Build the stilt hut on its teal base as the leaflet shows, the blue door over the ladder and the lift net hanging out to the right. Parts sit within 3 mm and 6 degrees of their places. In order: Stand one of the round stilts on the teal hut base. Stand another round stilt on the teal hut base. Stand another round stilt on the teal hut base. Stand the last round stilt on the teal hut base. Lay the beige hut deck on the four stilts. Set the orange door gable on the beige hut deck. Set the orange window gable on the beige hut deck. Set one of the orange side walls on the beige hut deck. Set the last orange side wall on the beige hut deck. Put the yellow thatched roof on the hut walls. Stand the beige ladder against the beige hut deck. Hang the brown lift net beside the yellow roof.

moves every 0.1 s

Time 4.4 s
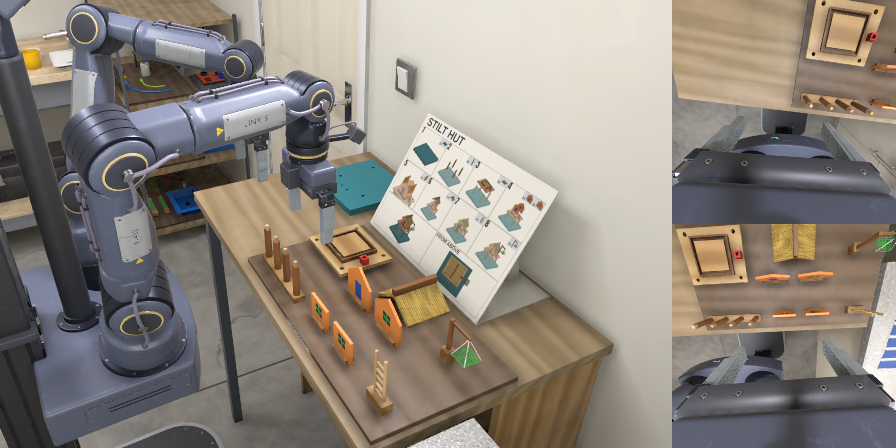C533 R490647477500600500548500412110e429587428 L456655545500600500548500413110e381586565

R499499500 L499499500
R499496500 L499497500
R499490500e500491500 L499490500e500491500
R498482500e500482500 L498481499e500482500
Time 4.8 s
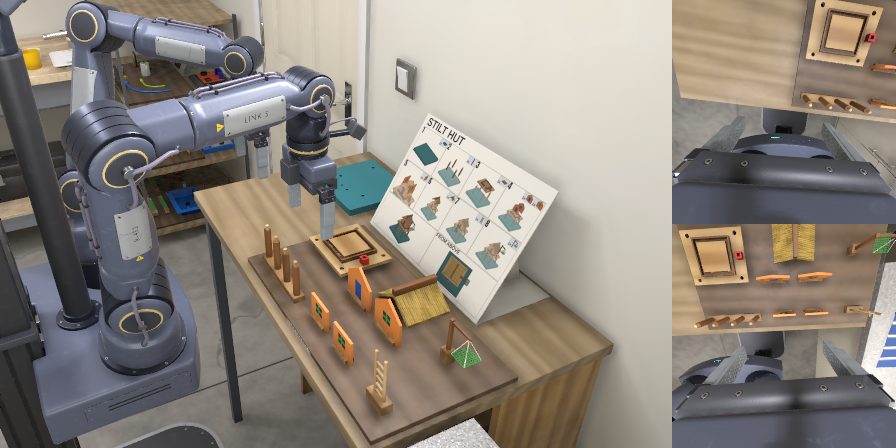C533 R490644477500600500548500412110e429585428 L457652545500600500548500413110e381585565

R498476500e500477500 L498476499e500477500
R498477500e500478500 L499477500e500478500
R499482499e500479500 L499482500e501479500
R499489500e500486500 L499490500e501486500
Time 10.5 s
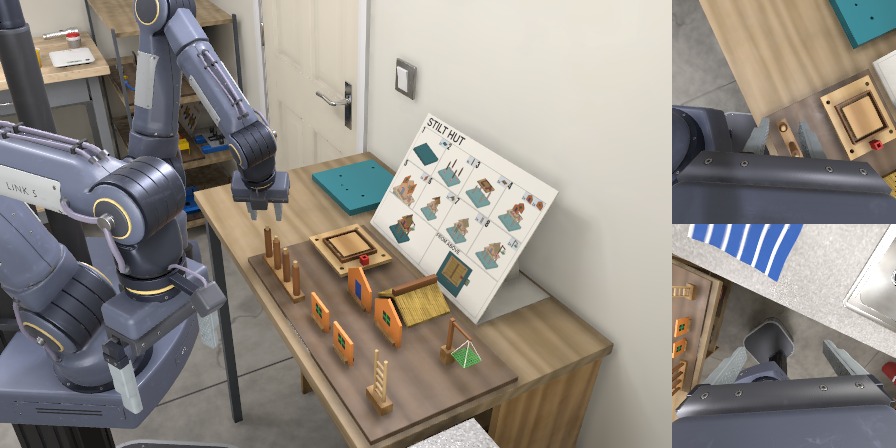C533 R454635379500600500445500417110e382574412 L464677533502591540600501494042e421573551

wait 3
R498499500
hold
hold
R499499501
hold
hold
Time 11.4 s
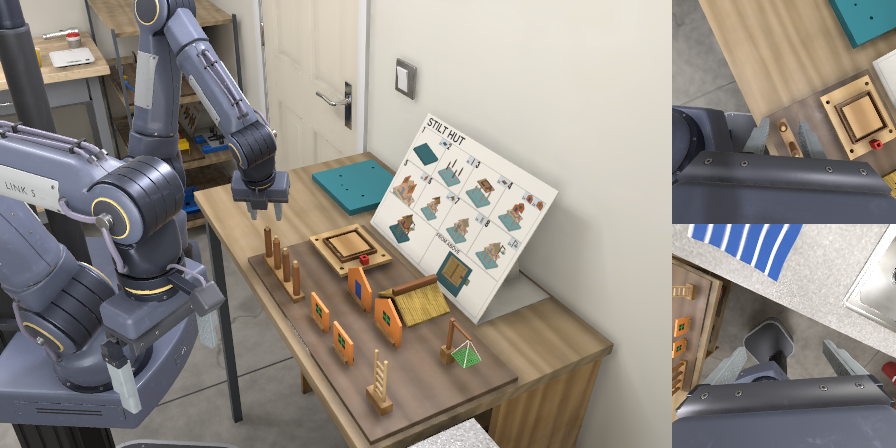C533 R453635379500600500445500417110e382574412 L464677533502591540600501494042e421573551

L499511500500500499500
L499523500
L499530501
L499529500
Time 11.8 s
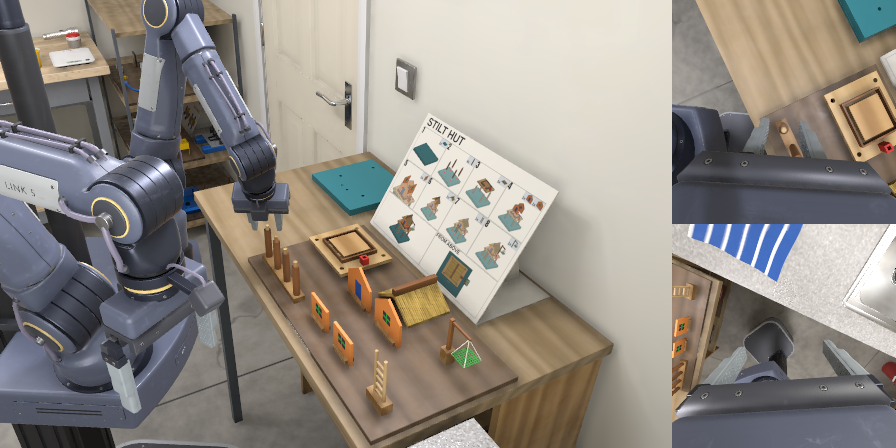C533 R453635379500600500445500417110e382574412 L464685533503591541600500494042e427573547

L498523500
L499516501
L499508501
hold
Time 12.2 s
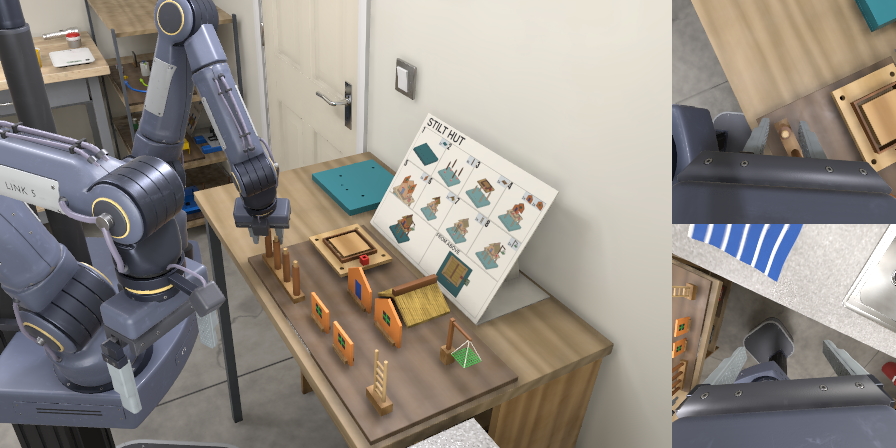C533 R453635379500600500445500417110e382574412 L464693533502591541600500494042e433575542

hold
L499499500500500500460
L499499500500500500460
L499499500500500500460
hold
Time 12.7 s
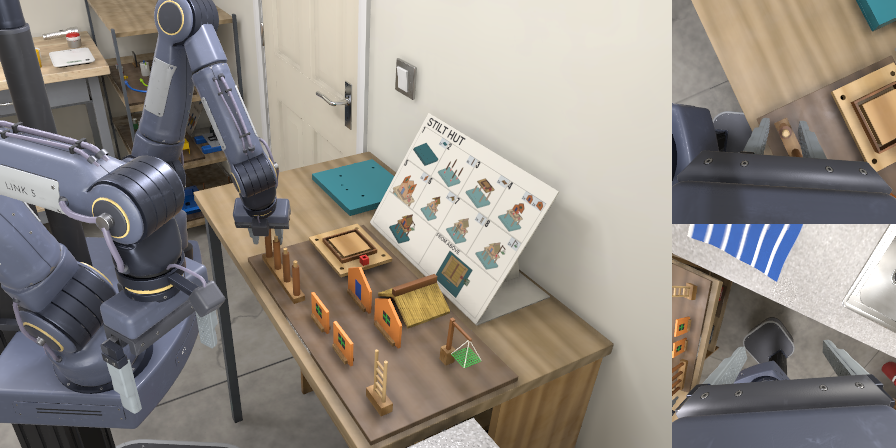C533 R453635379500600500445500417110e382574412 L464693533502591541600500494034e433575542

L499500501
L499500501500500500474
L499500501
hold
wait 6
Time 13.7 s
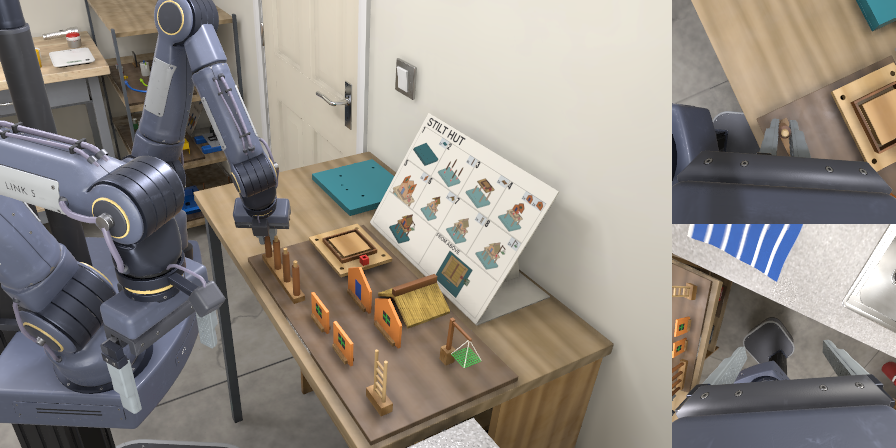C533 R453635379500600500445500417110e382574412 L464693533502591541600500494014e433575542

L499491501
L499482503
L503480510500501499500
L510483519500502499500
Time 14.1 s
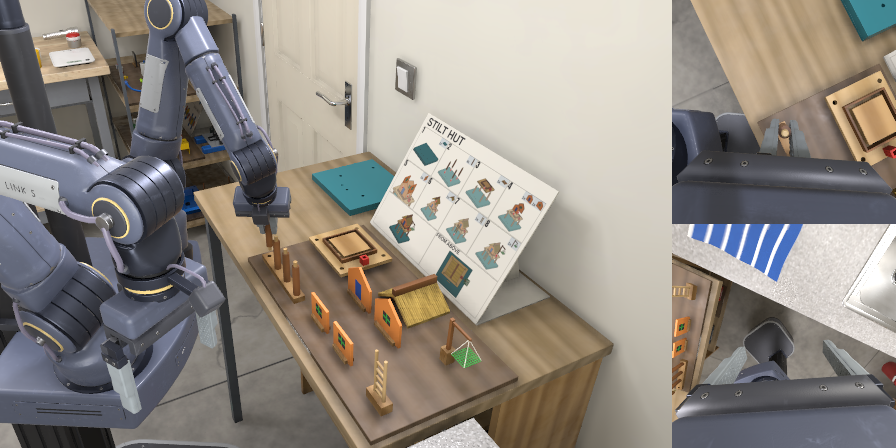C533 R453635379500600500445500417110e382574412 L465686535503591540600499493014e427574547

L519489532500504500500
L525495544501506500500
L527499549501507500500
L528500549500507499500
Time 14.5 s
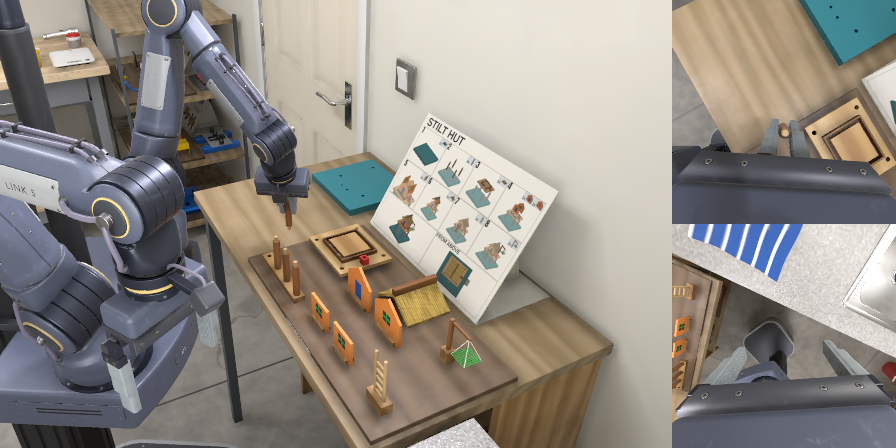C533 R453635379500600500445500417110e382574412 L476684553506591540599500485014e424574553

L528501549500507499500
L528501550501507499500
L529501550501507500500
L528500549500507500500
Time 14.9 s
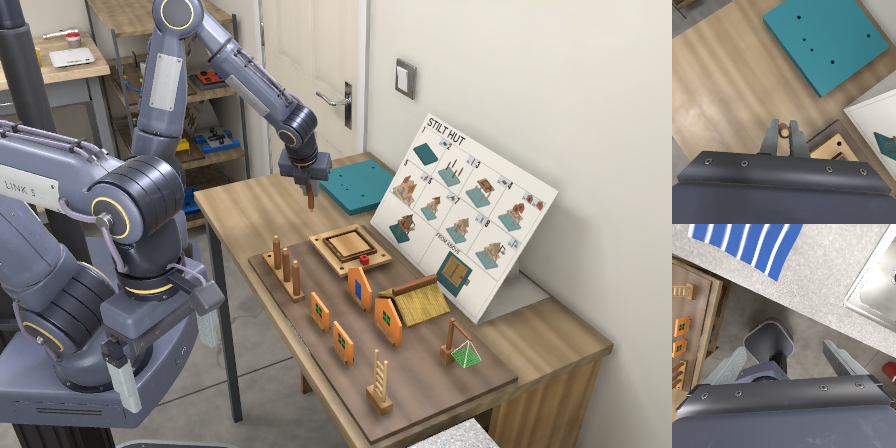C533 R453635379500600500445500417110e382574412 L489685574510591539597500475014e427576556

L528501549500507499500
L528501549501507499500
L529501549501507499500
L529500549500506499500
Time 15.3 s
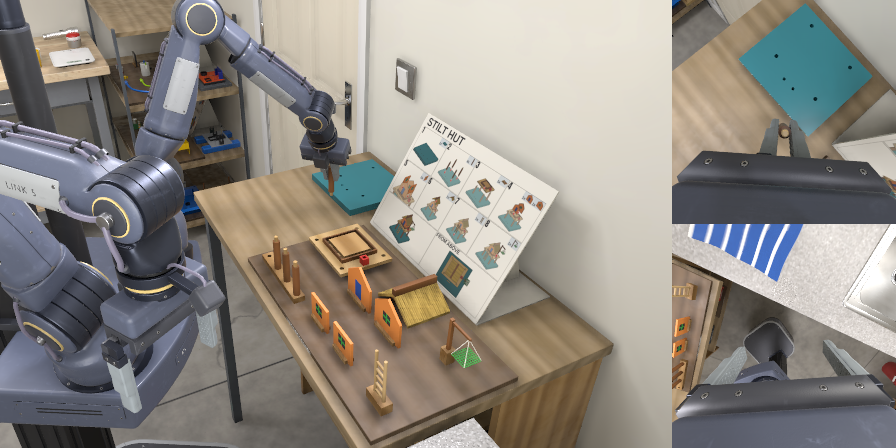C533 R453635379500600500445500417110e382574412 L501685595514591539594500466014e434579559

L529500549500507499500
L528501548500507500500
L528501549500507499500
L529501549500507499500
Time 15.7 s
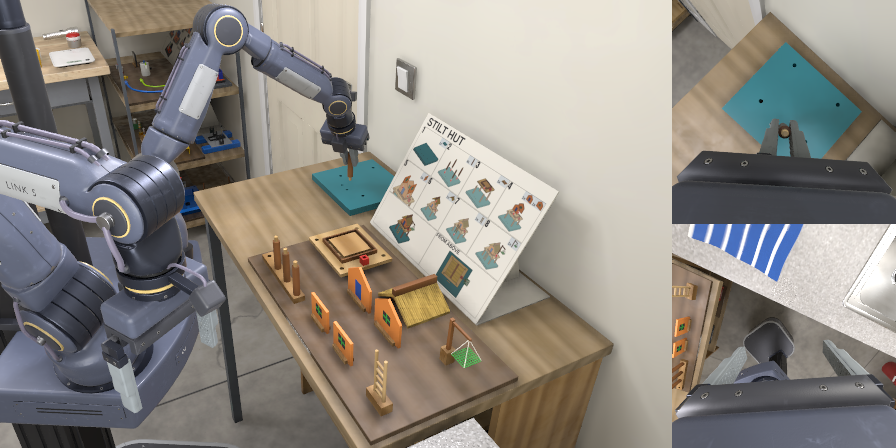C533 R453635379500600500445500417110e382574412 L513686616518591537590500457014e443586566

L528501548501507499500
L527501547501506499500
L525502542500506499500
L522504537500505499500
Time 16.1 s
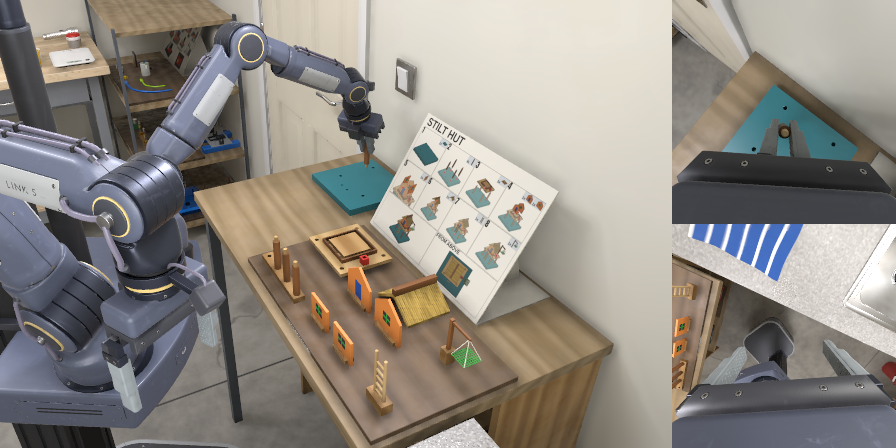C533 R453635379500600500445500417110e382574412 L525687635521591535586500449014e451598576

L516505526500504500500
L509506516
L504503506
L501501501
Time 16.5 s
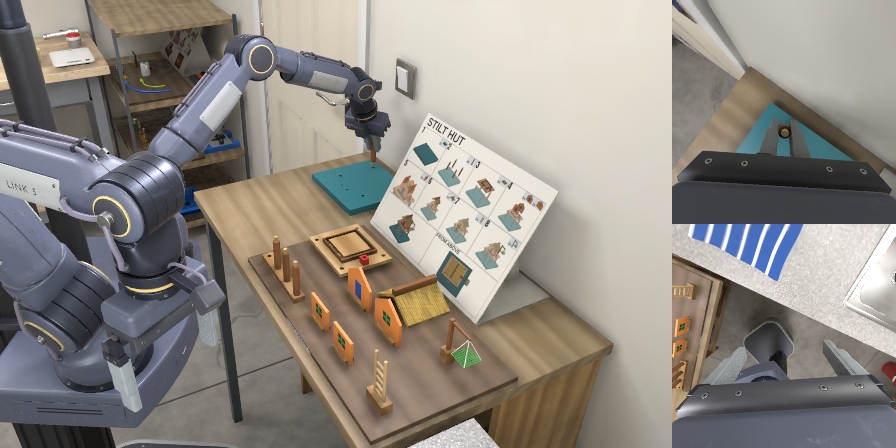C533 R453635379500600500445500417110e382574412 L529689641522591534584500446014e455605581

hold
L499499499500501499500
hold
hold
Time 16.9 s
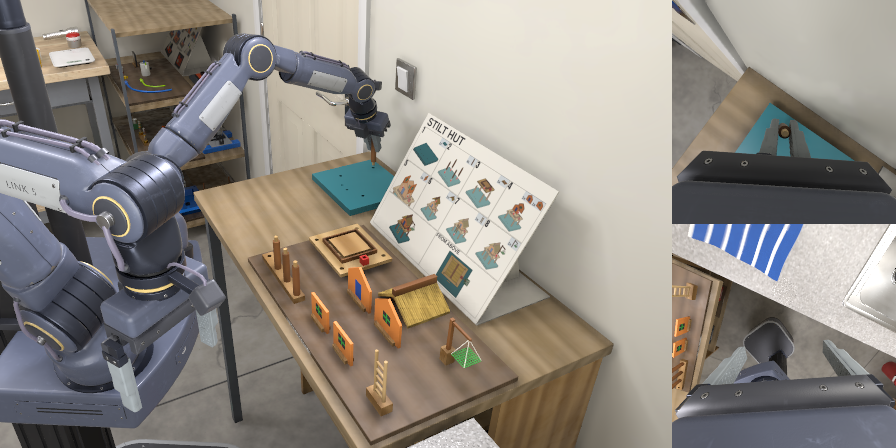C533 R453635379500600500445500417110e382574412 L529689641523591534584499446014e455605581

hold
hold
L499498499
L499498498
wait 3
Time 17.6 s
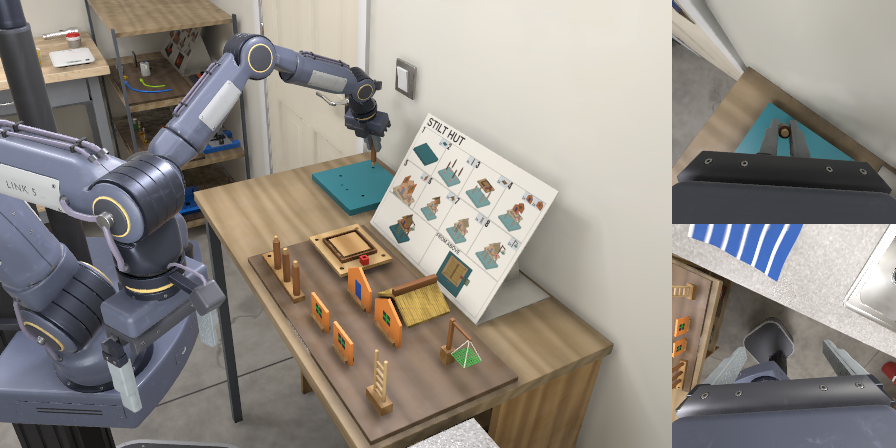C533 R453635379500600500445500417110e382574412 L529689641523591534584499446014e455605581

L499502500
L499505500
L499506500500499501500
L498505499
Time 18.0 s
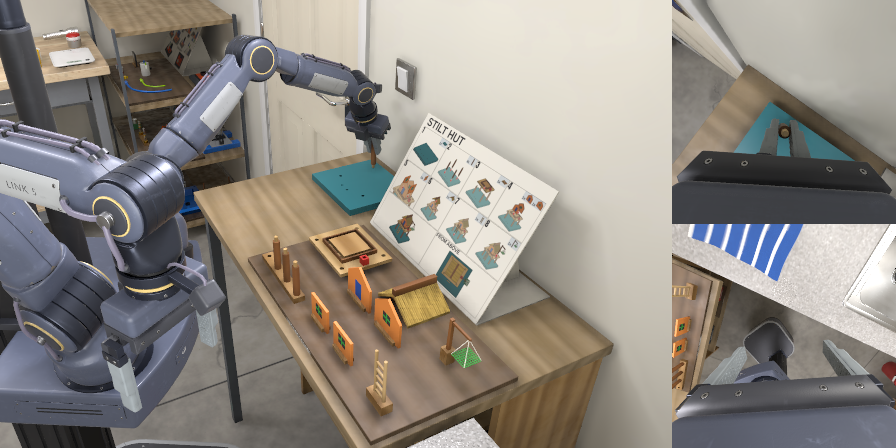C533 R453635379500600500445500417110e382574412 L529691641522591534584500446014e456606581

L499505499501500500500
L499506500
L499505500
L498503500
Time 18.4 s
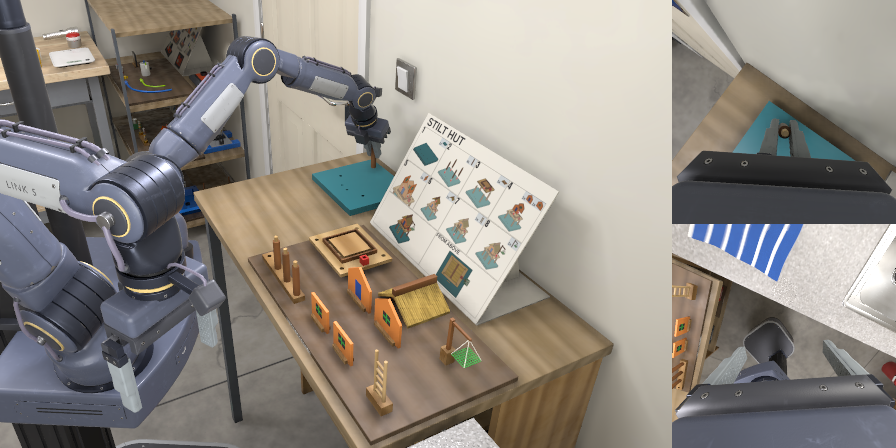C533 R453635379500600500445500417110e382574412 L529693641522591535584500446014e456607581

L498501500
hold
hold
L499500500500500500520
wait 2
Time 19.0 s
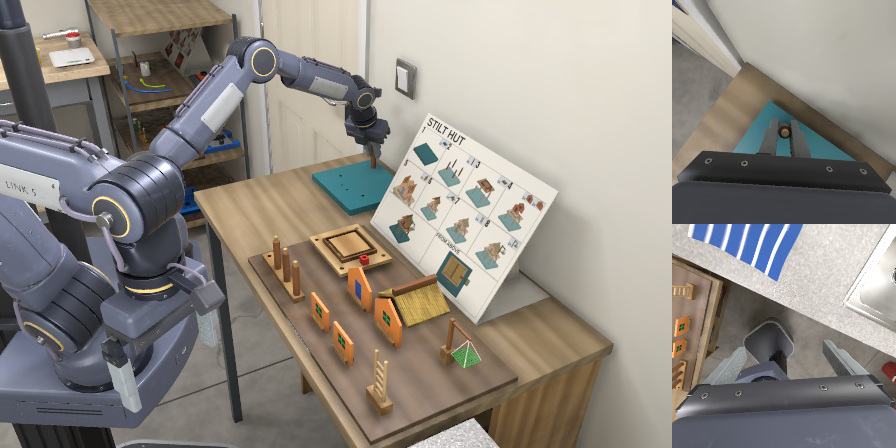C533 R453635379500600500445500417110e382574412 L529694641522591535584500446029e456607581

hold
hold
hold
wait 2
L499488499
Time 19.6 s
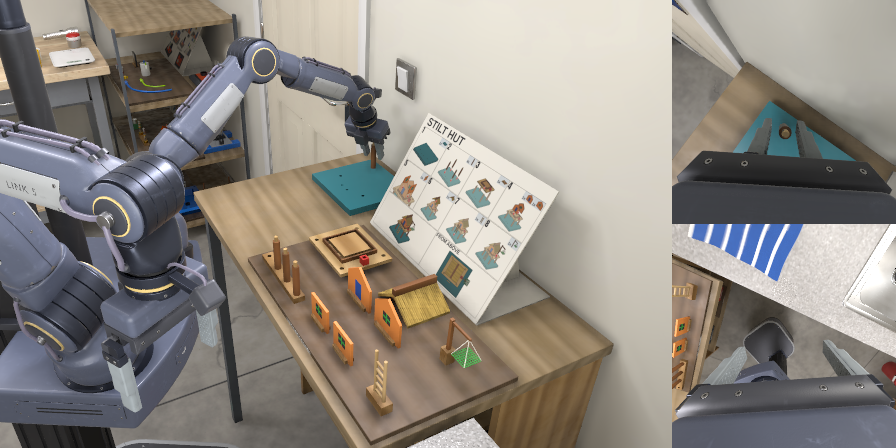C533 R453635379500600500445500417110e382574412 L529694641522591535584500446034e456607581

L499477500
L499467500
L498463498500499500508
L495463488500498500500
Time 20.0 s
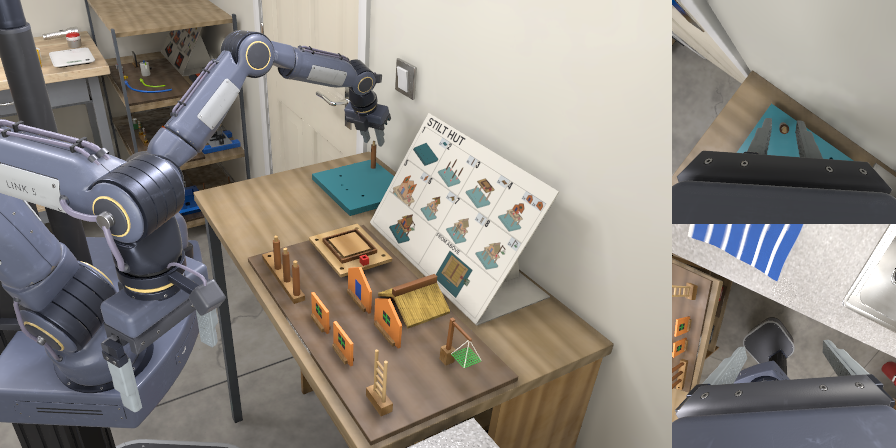C533 R453635379500600500445500417110e382574412 L528682641522591535584500447034e453602580

L491466477500497500500
L486477463500495500500e482472481
L482492454500494500500e482473479
L481499450500494500500e483476478
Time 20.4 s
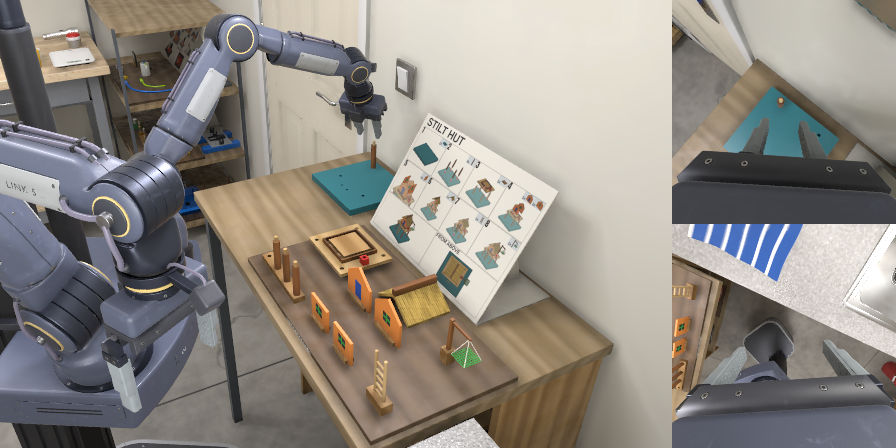C533 R453635379500600500444500417110e382574412 L523673627520591536588500452042e446591572

L480500449500493500500e483478479
L479500450500493500500
L478500450500493500500
L478500449500494500500
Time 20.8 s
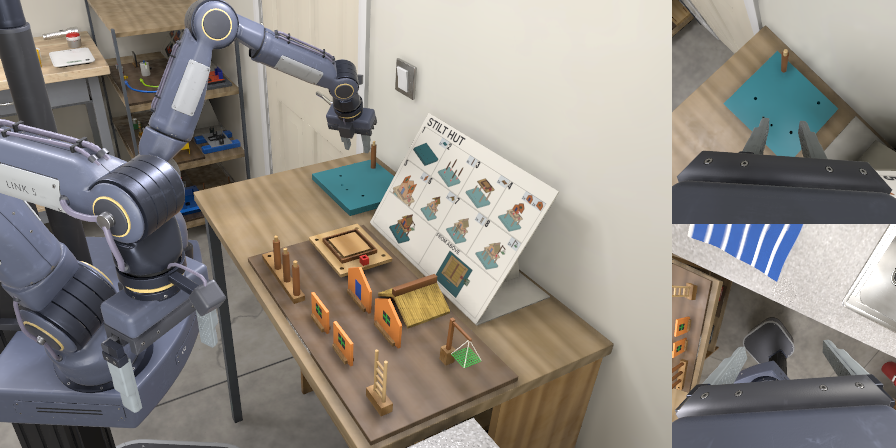C533 R453635379500600500445500417110e382574412 L515673605517591539592499461042e438582563

L478500451499494501500
L477501451499494501500
L476501452499494500500
L475500451500494500500
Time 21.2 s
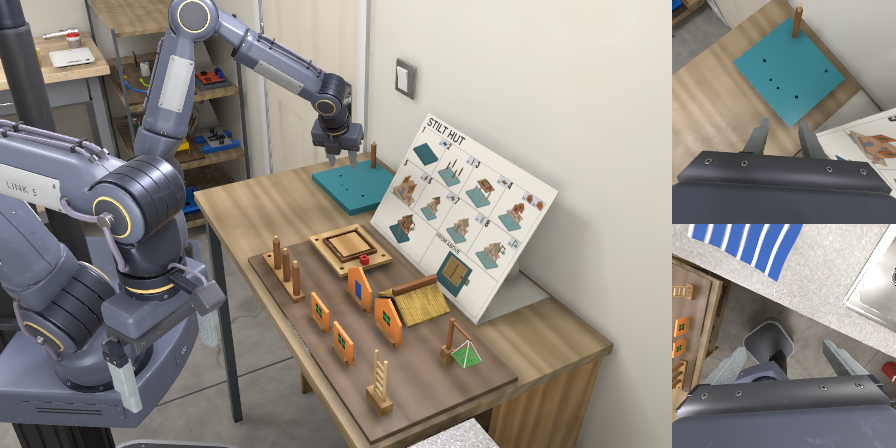C533 R453635379500600500445500417110e382574412 L505673584514591539595499469042e431577558

L475500452500494500500
L475500452499494501500
L474500451499494501500
L474500453500494500500
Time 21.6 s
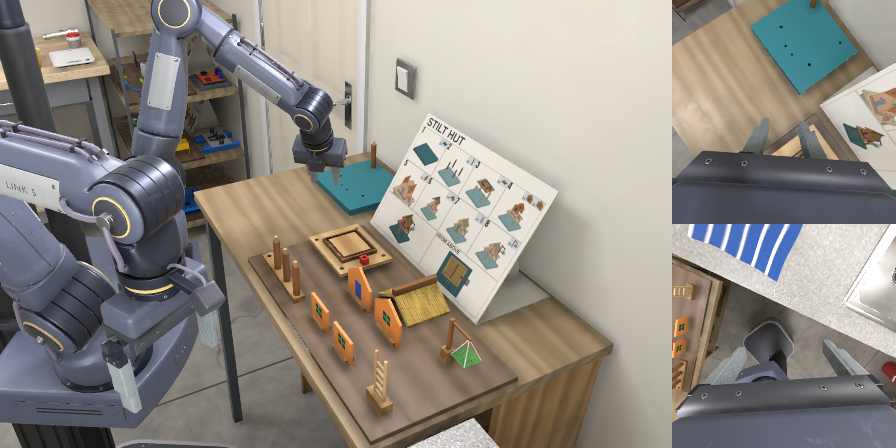C533 R453635379500600500445500417110e382574412 L494673563510591540597500477042e426575556

L473500452500494500500
L472500452499494500500
L472501452499494500500
L472501452499494501500
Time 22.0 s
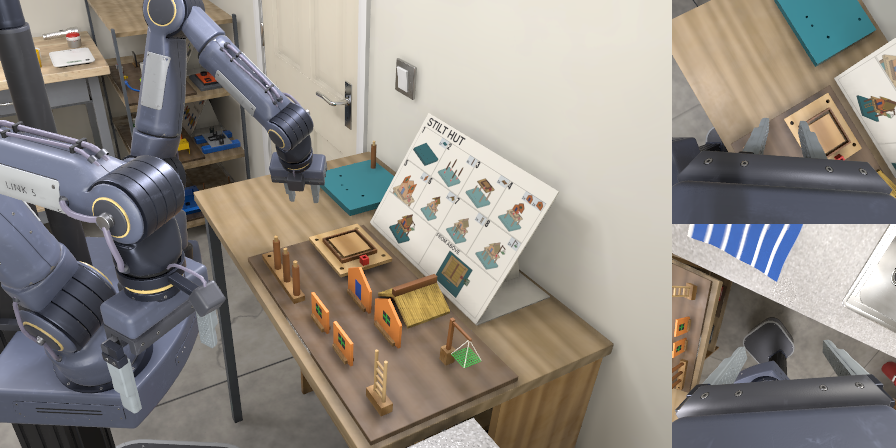C533 R453635379500600500445500417110e382574412 L481674540506591541599499487042e425574551

L472501453499495501500
L475502458499495501500
L478504465499496500500
L485506476499497500500
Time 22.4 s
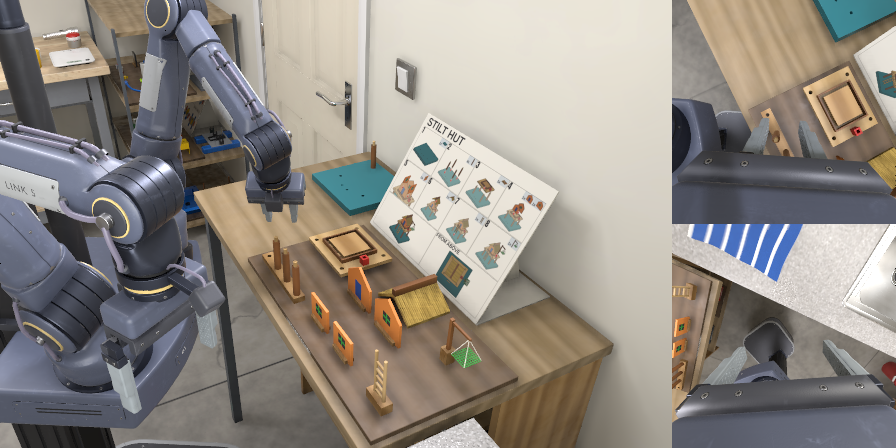C533 R453635379500600500445500417110e382574412 L472675525504591541600499493042e427573546

L491508486
L496506494
hold
hold
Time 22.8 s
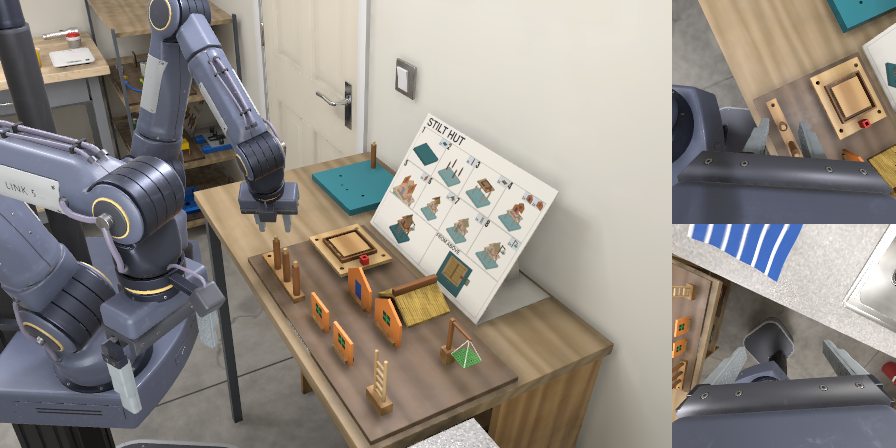C533 R453635379500600500445500417110e382574412 L470677521503591541600499494042e429574544

hold
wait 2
L499500502
hold
hold
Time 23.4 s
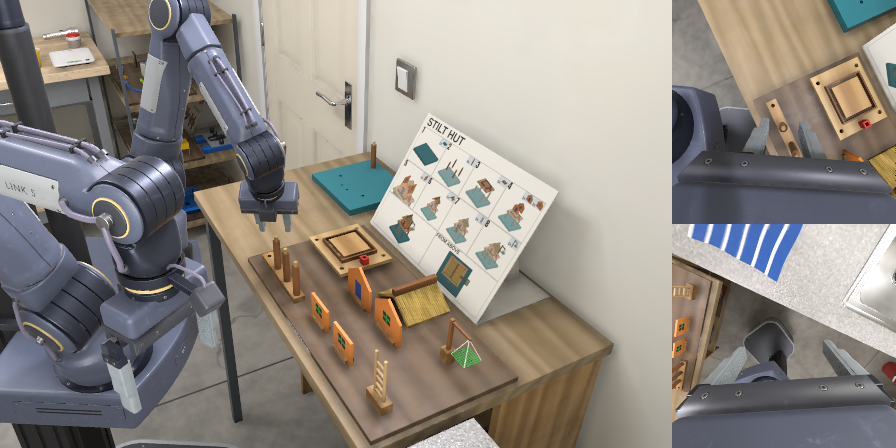C533 R453635379500600500445500417110e382574412 L470677522503591541600499494042e429574544

hold
L499511500
L499523500
L499529501500500501500
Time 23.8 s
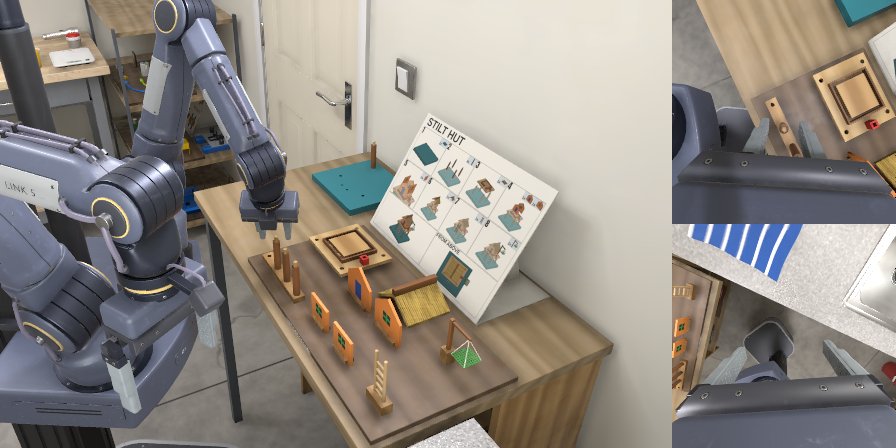C533 R453635379500600500445500417110e382574412 L470683522503591541600499494042e432574541

L499529501
L499523501
L499516501
L499507500
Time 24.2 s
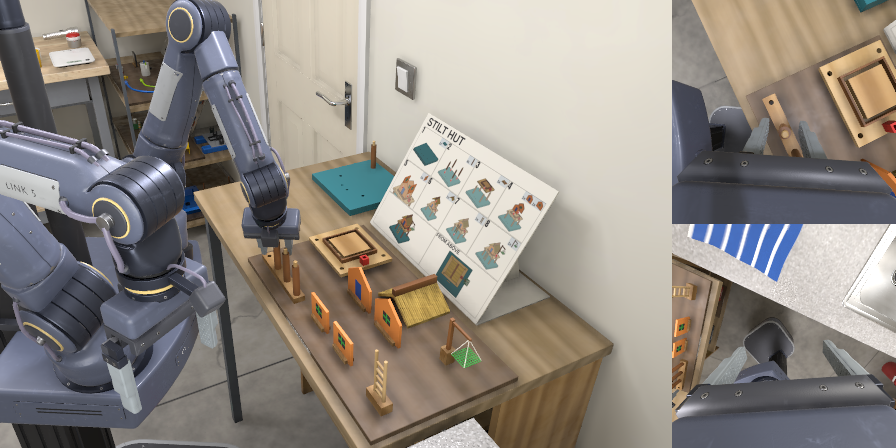C533 R453635379500600500445500417110e382574412 L470693522502591541600500494042e440577535

L499502500
hold
L499500501500500500460
L499500501500500500460e501501503
L499499501500500500460e501501503
